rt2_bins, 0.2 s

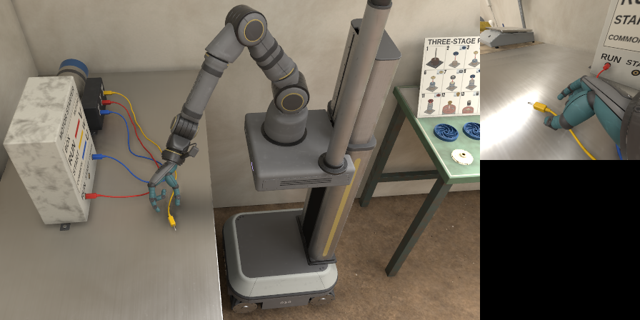R 435 279 30, -21 64 -74, 95 30 -1, 27, tips 13 12 105, 12 66 106, 5 37 62. Base. Camera 357 981 943, -11 -68 -73, -99 12 4

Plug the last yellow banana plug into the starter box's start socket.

0 125 140 125 128 128 130 193 128 130 128 128 126 128 128 128 128 128 128 128
